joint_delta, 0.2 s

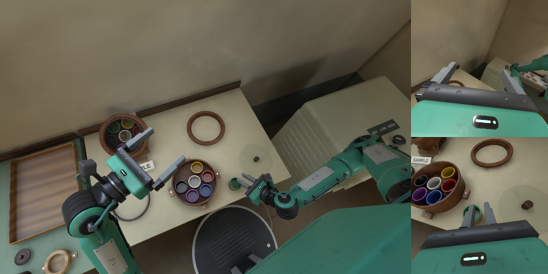R joints 20 47 -93 133 -33 -78 -95, 330 -123 78, 76 18 -63, 24 -97 1, 22. L joints 15 19 1 133 -92 72 -21, 468 109 443, 29 -96 -7, -95 -29 13, 110. Torso joints 787. Camera 279 116 871, 34 -23 -91, -50 -86 3

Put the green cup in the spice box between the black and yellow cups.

R500491498468495519515500 L499500500500500500499500 T501
